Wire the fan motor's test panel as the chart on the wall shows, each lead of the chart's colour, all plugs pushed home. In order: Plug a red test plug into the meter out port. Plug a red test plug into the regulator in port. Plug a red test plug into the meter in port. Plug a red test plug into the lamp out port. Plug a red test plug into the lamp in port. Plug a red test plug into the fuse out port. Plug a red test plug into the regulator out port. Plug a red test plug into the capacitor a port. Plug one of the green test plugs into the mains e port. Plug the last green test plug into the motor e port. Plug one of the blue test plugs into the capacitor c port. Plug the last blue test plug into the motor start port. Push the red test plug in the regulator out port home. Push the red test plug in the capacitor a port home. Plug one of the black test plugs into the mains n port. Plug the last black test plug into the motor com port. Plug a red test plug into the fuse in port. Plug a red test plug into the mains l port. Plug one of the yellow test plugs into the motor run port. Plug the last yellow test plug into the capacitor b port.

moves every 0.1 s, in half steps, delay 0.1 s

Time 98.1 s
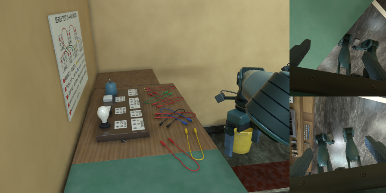C523 R640601439500600500586500552110e707557470 L569605392500600499586500551110e549535321

hold
R500500498
R497502494496500502500
R494502484488498503500
R493502473481496506500
R488502461475494511500
R485500451467494513500
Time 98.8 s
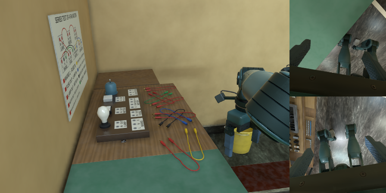C523 R639601436498600492585506552110e707559471 L569605392500600499586500551110e549535321

R482494444459494516500
R481484436452494521500
R481472432446494524500
R479460432440498526500
R477444436437500529500
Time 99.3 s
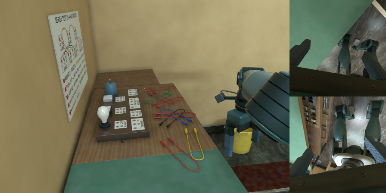C523 R634598421484588456579539548110e710570473 L569605392500600499586500551110e549535321

R478428446431504531500
R480412460427510534500
R480400482425516534500e533572493
R483390506423520534500e537572488
R486386536421526534500e545572483
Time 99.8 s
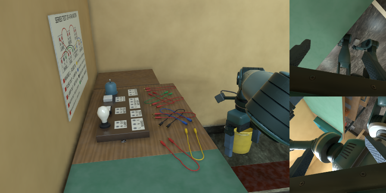C523 R629578409461540417563577507110e716587473 L569605392500600499586500551110e549535321

R489390568419534531500e548574477
R494398599418540527500e549574471
R501414625420544522500e553568466
R508436650421550516500e554564460
R515464667423552510500e558558456
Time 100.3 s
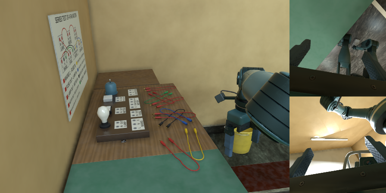C523 R627551428434469432533570436110e728605467 L569605392500600499586500551110e549536321

R527494678424554504500e559550452
R537522681427556495500e561542449
R547550678430556487500e561534449
R558572669434556481500e561522449
R568590652439556474500e563512449
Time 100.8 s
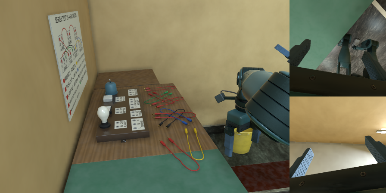C523 R634551473416446500491514401110e744616455 L569605392500600499586500551110e549536321

R578600629444554468500e561500451
R579610600450546459500e560490456
R580608574455540456500e554482460
R577602548461532454500e549476465
R575594526465526451500e543470471
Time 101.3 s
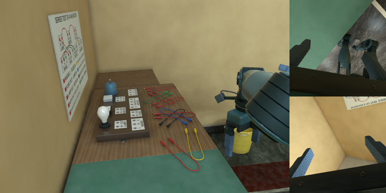C523 R653577503418486555448480417110e760615443 L569605392500600499586500551110e549536321

R569586507469520451500e538466478
R561580492471514453500e532464483
R556570480473508455500e527466485
R552562475476504458500e523466488
R545552469478500462500e517468492
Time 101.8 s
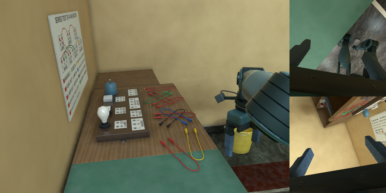C523 R670599504432535565428486432110e770607437 L569605392500600499586500551110e549535321

R539544468480498466500
R533536468483498470500
R527530473485496473500
R522522478490496479500
R516516482492498485500
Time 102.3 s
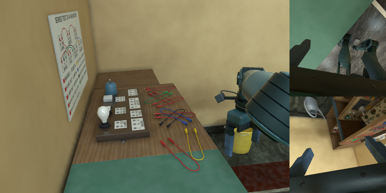C523 R680610496446563556426497432110e773600435 L569605392500600499586500551110e549536321

R511510487495498490500e504484500
R505504493e502484500
R502502498498500498500e498496502
R500500500e498500502
hold
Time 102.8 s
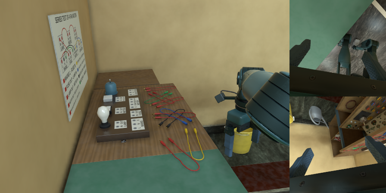C523 R682612493451569552427500431110e774598435 L569605392500600499586500551110e549535321

hold
hold
B502498503
B504495507
B506491511
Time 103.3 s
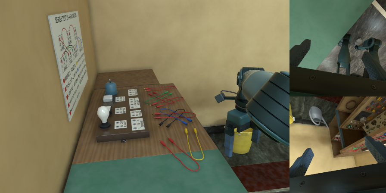C523 R682612494451569552427500431110e774598435 L569605392500600499586500552110e549535321

B508489513
B511486517
B513484520
B514481524
B516479527
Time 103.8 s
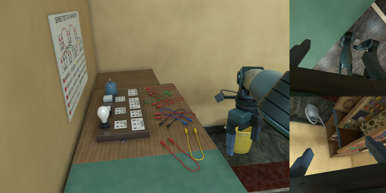C523 R677612503448570549432500427110e772598448 L570605394500600499582500557110e554535322

B518477530
B521474533
B522472535
B524470538
B525469540
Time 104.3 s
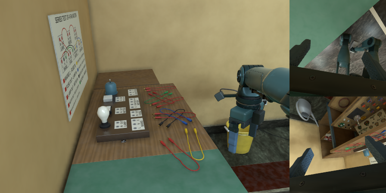C523 R665612519442570543440500420110e767598474 L572605398500600499575500566110e564535324

B527467543
B528466544
B529464546
B530463548
B530462549
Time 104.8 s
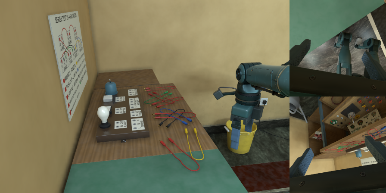C523 R646612538436570533454500411110e754598509 L573605404500600499564500577110e577535330

B531461551
B532460552
B533460552
B533460551
B533460552
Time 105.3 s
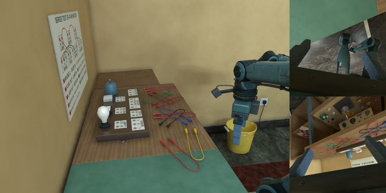C523 R621612556431570521471500404110e733598548 L574605411500600499549500587110e591535339

B534460553
B533460552
B532460551
B532461551
B531462550
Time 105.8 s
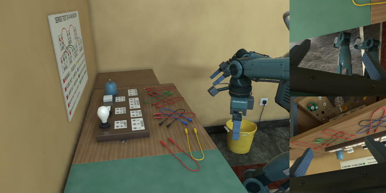C523 R592612570429570507489500401110e703598582 L573605418501600499531500595110e604535351

B531462548
B529464546
B528465545
B526467543
B525468541
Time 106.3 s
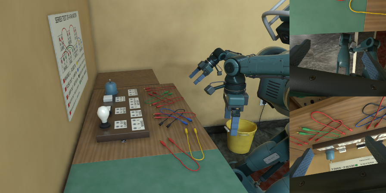C523 R564612577428570495507500400110e671598609 L571605425501600500515500599110e613535363

B524470539
B523472536
B521474533
B519476530
B517478528
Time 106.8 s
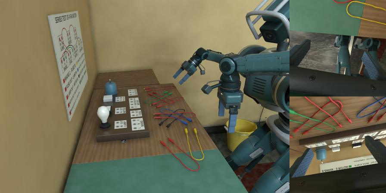C523 R542612580430570486520500402110e643598626 L569605429501600500502500600110e619535374

B515481525
B513483521
B510486517
B508489514
B506492511
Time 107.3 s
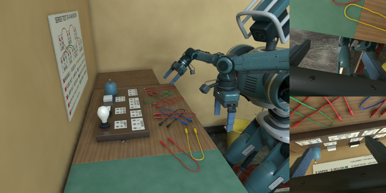C523 R529612580431570480527500404110e624598634 L567605432501600500494500600110e621535382

B505494508
hold
hold
hold
hold
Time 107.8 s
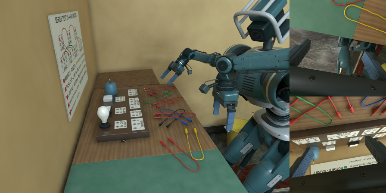C523 R526612580431570479529500404110e619598636 L567605433501600500492500600110e622535384

hold
R488524497500498500460 L482502484500500504500
R475550495500498500460 L462504464499500508500
R465568494500496500460 L444508447499500510500
R467570493500496500460 L434508441499500512500
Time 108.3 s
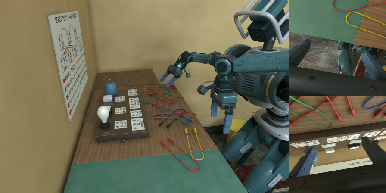C523 R522619579432570478530500405092e618596636 L562605428497600499492500600110e622537383

R476562497500496500460 L429508437499500512500
R488548497500498502460 L431508435499500514500
R494530499500498502460 L435508438499500512500
R500512500500500500467 L442506446499500512500
R500500500 L451504457497500510500
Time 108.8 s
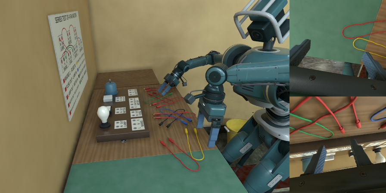C523 R518631578432569476533500405047e615594636 L545607412487599499492500600110e620542380

L465504469499500508500
L480502484
hold
hold
L500498500
R496502498
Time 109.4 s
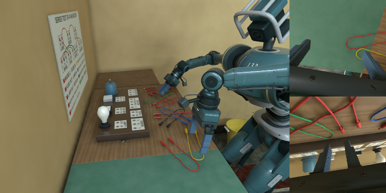C523 R518631578432569477532500405028e615594636 L539608406483598499492500600110e618543380

R483516490502496498500e482548486
R470530479503490494500e463578472
R461538470503486492500
R458542468503486492500
R467542473503490494500
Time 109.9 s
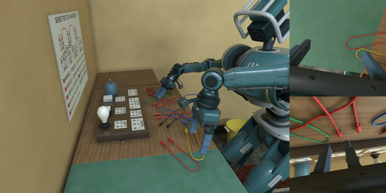C523 R512637574437573473539500408028e609606632 L539608406483598499492500600110e618543380

R478540482502494496500
R487534491
R492528497500498500500
R498516498
R500506500
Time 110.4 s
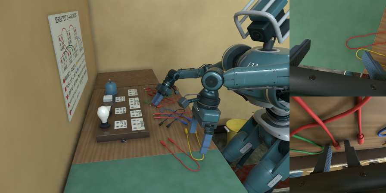C523 R507646570440575471543500410028e603615626 L539608406482598499492500600110e618543380

hold
R500506500500500500472
hold
hold
hold
hold
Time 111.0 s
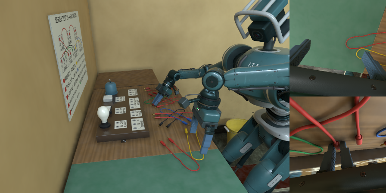C523 R507646569440574471544500410012e603615626 L539608406482598499492500600110e618543380

hold
hold
hold
R498472504498508496500
R498440504495514494500
R500412502489522495500
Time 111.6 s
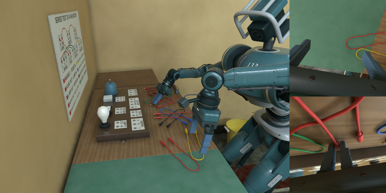C523 R507642570440575472540498409011e603614626 L539608406483598499492500600110e618543380

R502410502485530493500
R502408502483534492500e469494491
R502410500481534490500
R502410500481534492500
R502410502483536494500
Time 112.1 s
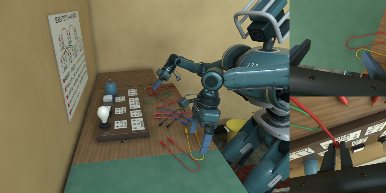C523 R508619571438575478514483402011e595611625 L539608406483598499492500600110e618543380

R502410502481536494500
R502410502481536494500
R502410502481534494500
R502410502481534494500
R502410502481534496500e452454481
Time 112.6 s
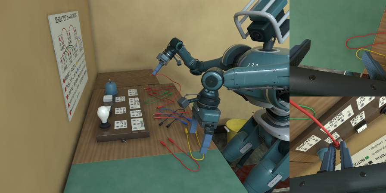C523 R508596571436576486482467407011e583605620 L539608406483598499492500600110e618543380

R500412502482534498500e461440488
R502410502480536498500e469426495
R502410502480534498500e476422497
R502410502480534498500e479424494
R502412502480534498500e481424490
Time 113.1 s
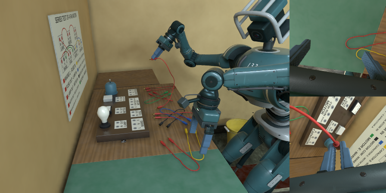C523 R509572572435576493454454424011e573589617 L539608406483598499492500600110e618543380

R502412502478534500500e489422489
R502412502478534500500e493422489
R505412506478534500500e497422486
R507412507478534502500e503424488
R511414511480534502500e511422489
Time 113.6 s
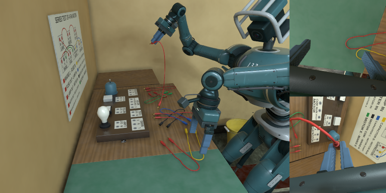C523 R510550573434575498434442453011e570569614 L539608406483598499492500600110e618543380

R516420518480534502500e519428494
R523434532478534502500e529442505
R526458540476532504500e536464520
R512504535476532504500e540490532
R490548521478534504500e534512535
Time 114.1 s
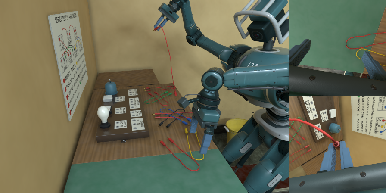C523 R515534580433574504426434486011e575553614 L539608406482598499492500600110e618543380

R472574505478532502500e519528526
R467578495476532502500 L500500500
R465576490476532504500
R462574486476532504500
R460572482476532504500
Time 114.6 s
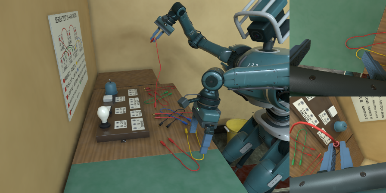C523 R507552580432573509430432522011e580559620 L539608406482598499492500600110e618543380

R458572480476532504500
R455568476477530506500
R455566474477530506500
R455564473475532507500e476516482
R455562471475532507500
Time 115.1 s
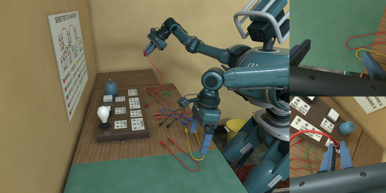C523 R496570574432572513444438554011e575567618 L539608406483598499492500600110e618543380

R452558467475530507500
R450558463475530507500
R450556463477530506500e460534460
R450554463477530506500e461532458
R450554463475532507500
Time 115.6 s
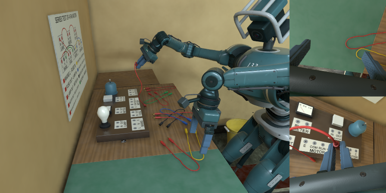C523 R483585565432572515466451580011e566573611 L539608406483598499492500600110e618543380

R450552461475530509500
R452554461475530509500
R452552463475530509500
R450552463475530507500
R450552461475530509500
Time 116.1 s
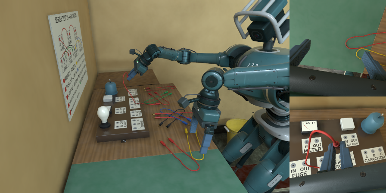C523 R470599555432572518493470595011e558580599 L539608406482598499492500600110e618543380

R452554463475530509500
R454556465475530509500
R456558466475530509500
R460560468477528508500
R474558479483520508500e492520465
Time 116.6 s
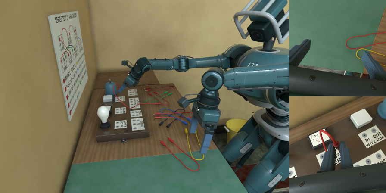C523 R458614546433571521522492597011e552588583 L539608406482598499492500600110e618543380

R487552489488514505500
R494530499
R498512498
hold
hold
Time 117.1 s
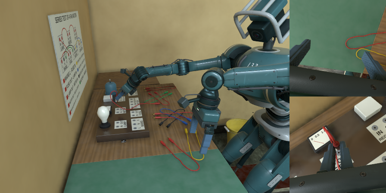C523 R455623544433571522530500595011e551592578 L539608406483598499492500600110e618543380

R500508498
R499518494
R497524490
R497524490
R499530494
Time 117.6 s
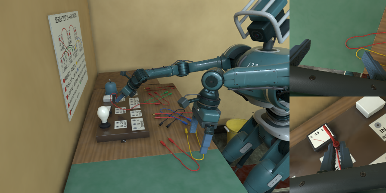C523 R455626542433571521530500595011e551593577 L539608406483598499492500600110e618543380

R500534498
R500524500
hold
hold
hold
R501500488
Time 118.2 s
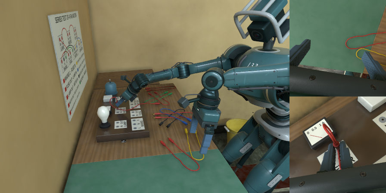C523 R455632542433571521530500595011e551596576 L539608406483598499492500600110e618543380

R501500474
R500498466
R501498468
R500500478
hold
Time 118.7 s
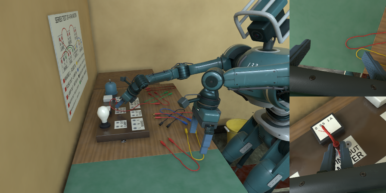C523 R455632535433571521530500595011e550596571 L539608406483598499492500600110e618543380

R499500510
R500500522
R499500530
R499500528
R500500522
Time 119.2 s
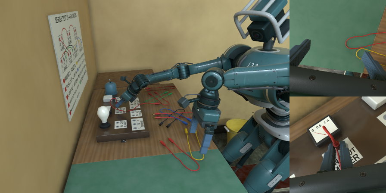C523 R455631539433571521530500595011e551596573 L539608406483598499492500600110e618543380

R500500516
hold
R500500502
hold
hold
R500504500
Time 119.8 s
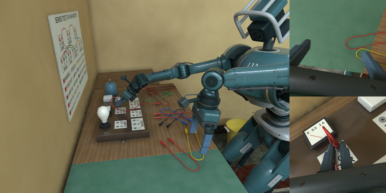C523 R455632542433571521530500595011e551596575 L539608406483598499492500600110e618543380

R498506502
R498508502
R500508500
R500510498
R500512500
